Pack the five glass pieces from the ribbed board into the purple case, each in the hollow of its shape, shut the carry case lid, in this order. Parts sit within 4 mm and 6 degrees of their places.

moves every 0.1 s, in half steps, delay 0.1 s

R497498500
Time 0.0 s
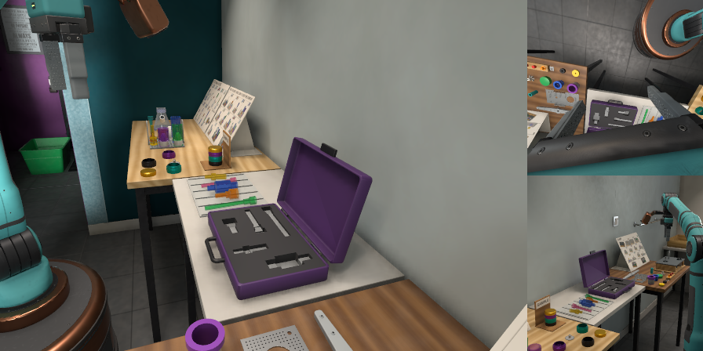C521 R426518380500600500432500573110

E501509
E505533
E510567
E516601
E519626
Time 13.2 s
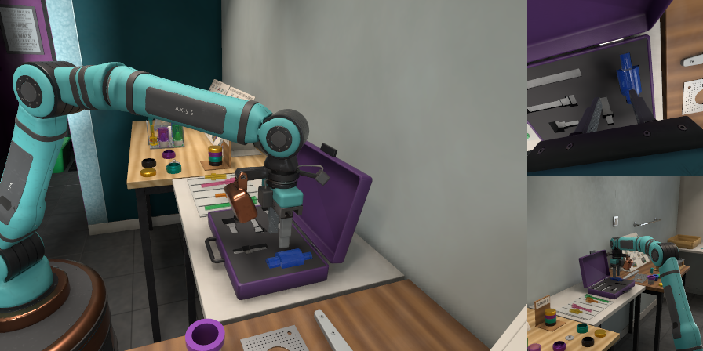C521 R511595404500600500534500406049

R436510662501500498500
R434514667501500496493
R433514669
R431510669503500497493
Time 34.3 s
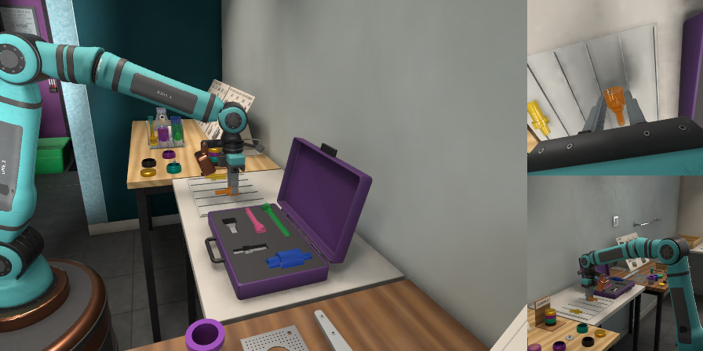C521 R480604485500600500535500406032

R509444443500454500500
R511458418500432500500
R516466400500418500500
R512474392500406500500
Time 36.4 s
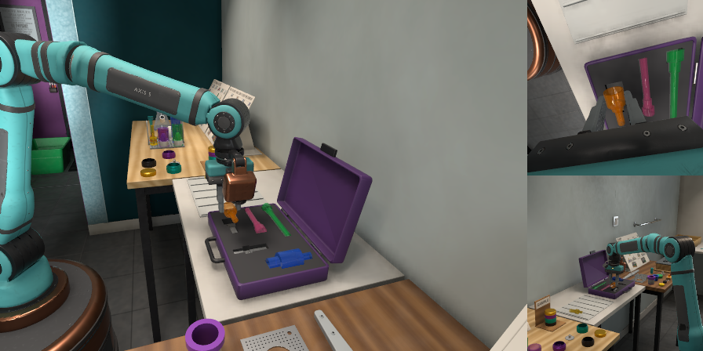C521 R483596435500600500594500534032

R498530499
R498532499
R498528499
R497522501
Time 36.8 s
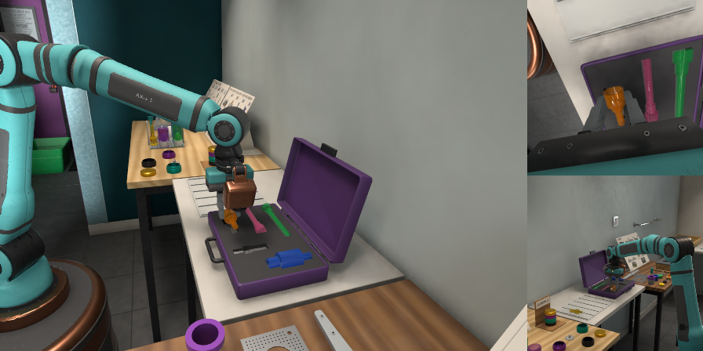C521 R483601435500600500594500534032

R497514501
R497508501
hold
hold
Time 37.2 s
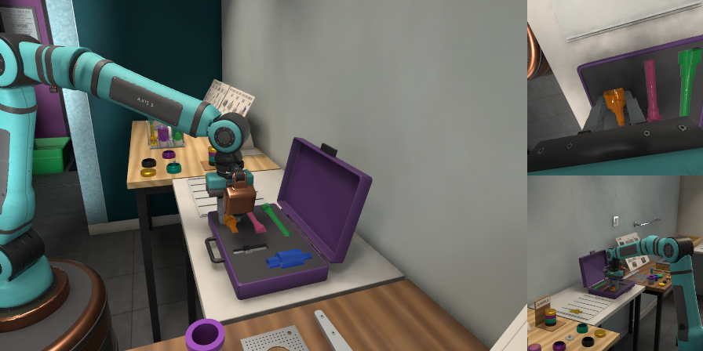C521 R483604435500600500594500534032

hold
R498498499500500500510
R498498499500500500509
hold
hold
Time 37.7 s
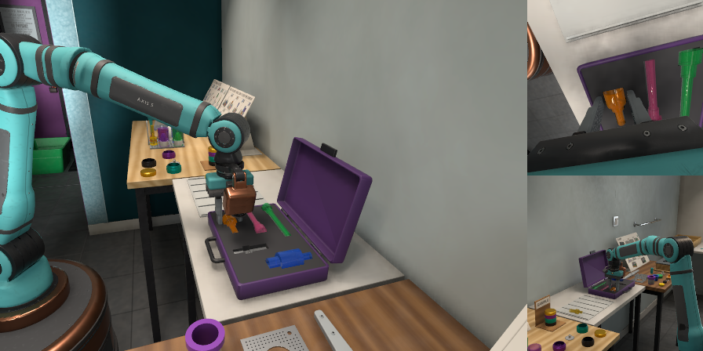C521 R483604435500600500594500534041

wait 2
R497486501
R497472503500498500500
R495454513500494500500
R490444528500486500500
R485450558500470500500
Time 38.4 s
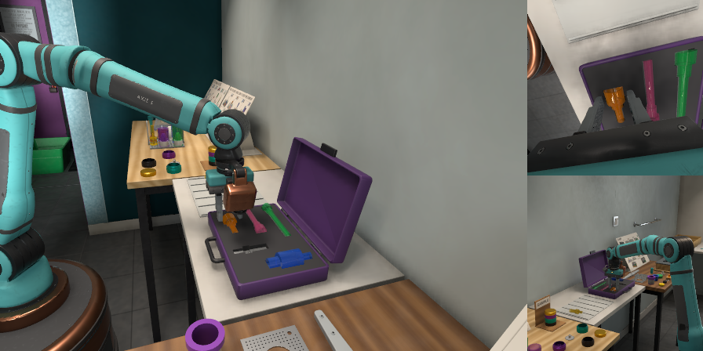C521 R483601436500600500594500535041

R478462590499454502500
R471478622499438502500
R468490645501428503493
R464500657500422504500
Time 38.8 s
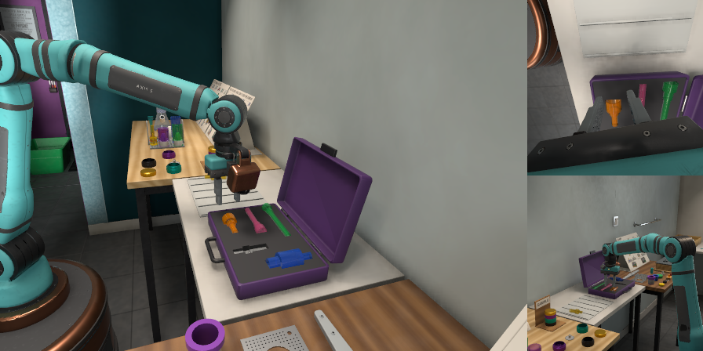C521 R480595448499600500584501554041

R465506661501418506500
R466510663501416507497
R465514664503416507500
R465514663503416508500
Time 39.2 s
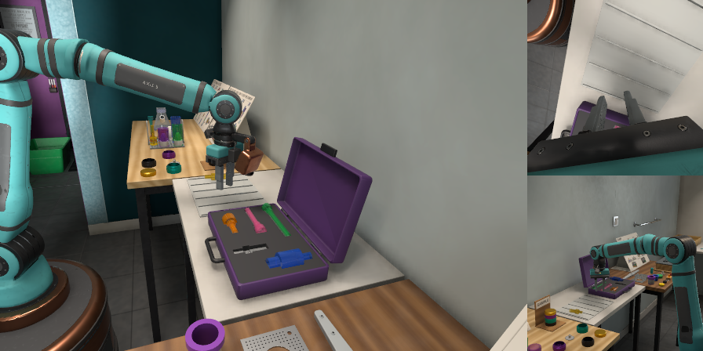C521 R475595473497600498553503585031

R465512665503418507500
R464508664504418507500
R464506659506422507500
R467502644505430506500
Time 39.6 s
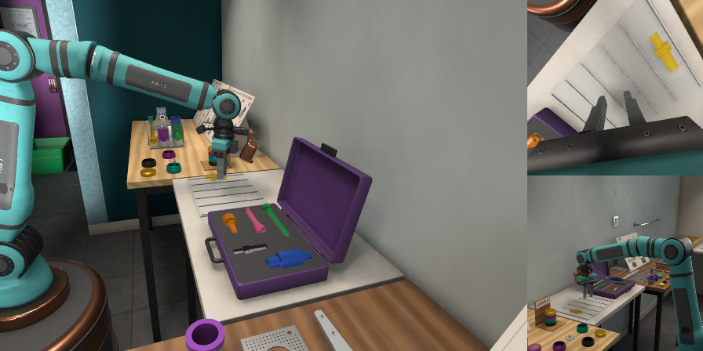C521 R470598499493600497509504600031

R472500623506440506500
R479498592505456505500
R485498562504470503500
R490498535502484501500
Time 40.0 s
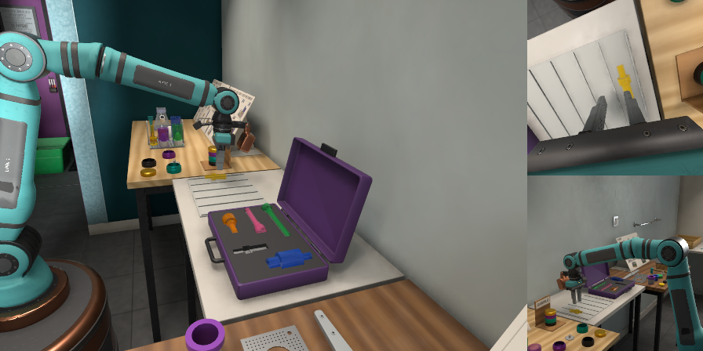C521 R465598520491600496473501596031

R495498515502492501500
hold
hold
hold
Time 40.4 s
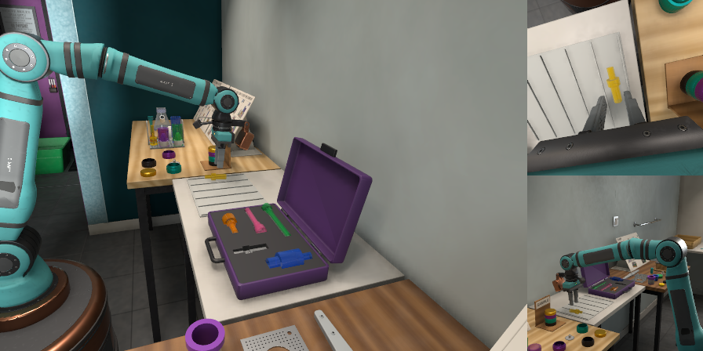C521 R464598525491600496466500594031

hold
R497502501
R497510501
R497526501
R498538499
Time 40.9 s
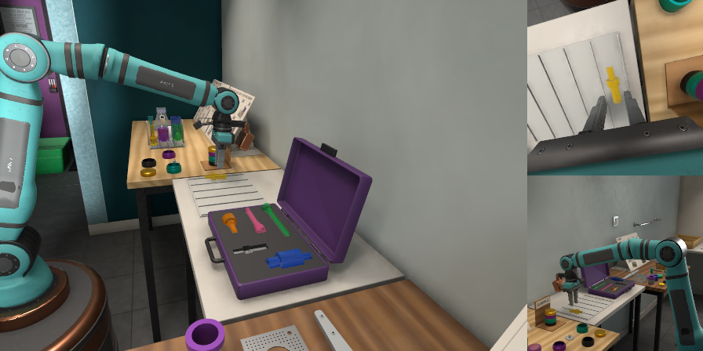C521 R464600525491600497466500594031

R496544499
R498542499
R498534499
R498524499
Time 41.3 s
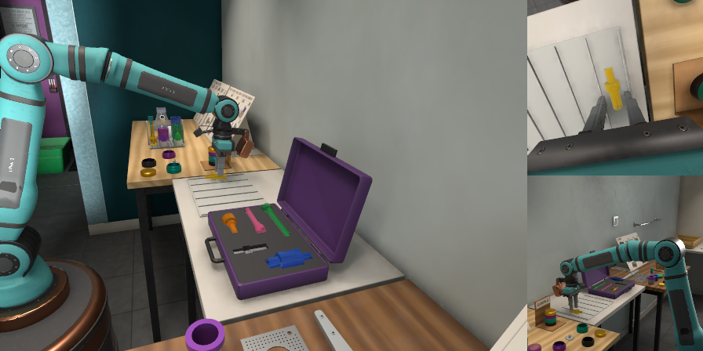C521 R464607525491600497466500594031

hold
R497504501
hold
R497498501500500500483
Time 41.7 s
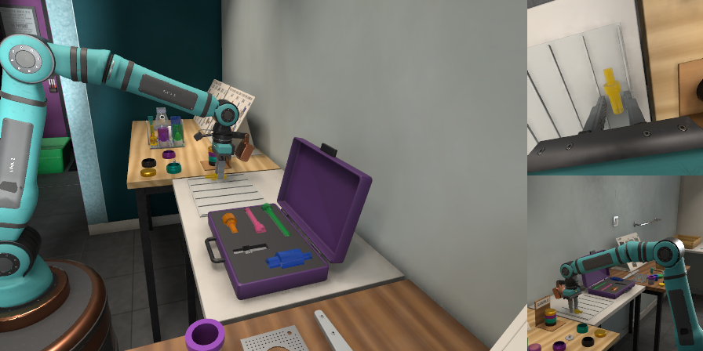C521 R464609525491600497466500594031

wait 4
R498498499500500500494
hold
hold
R498486499
R497472497
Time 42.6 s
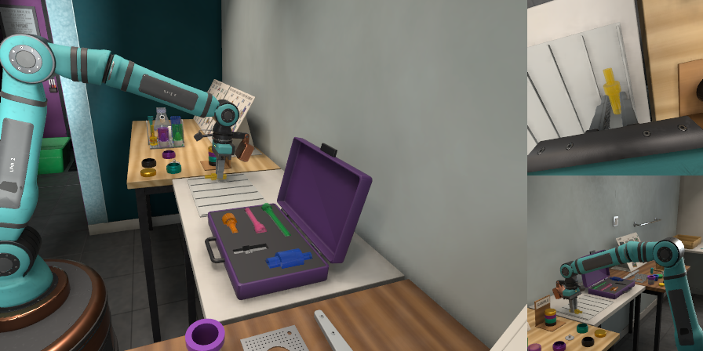C521 R464609525490599497466500594018

R500452487
R504438472501500498500
R513434441
R521438406501500498500
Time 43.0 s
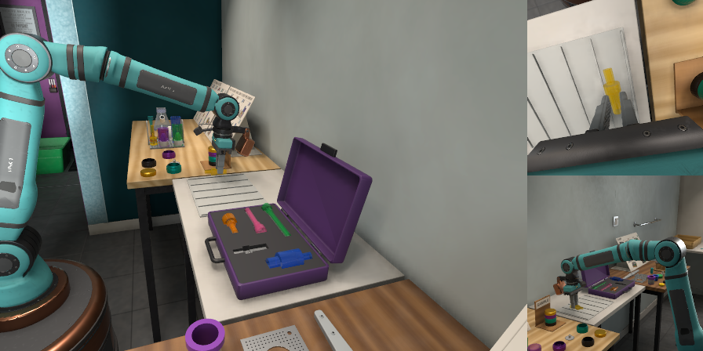C521 R465603522491600497466500594018

R531450371501500496500
R537460350
R544470337499500496500
R545476333499500496500
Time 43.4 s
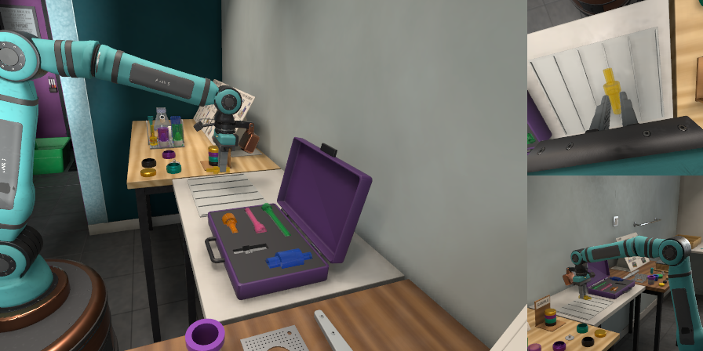C521 R470595502492600498466499594018

R548482330499500496500
R548486330499500496500
R549488328499500496500
R550492331499500496500
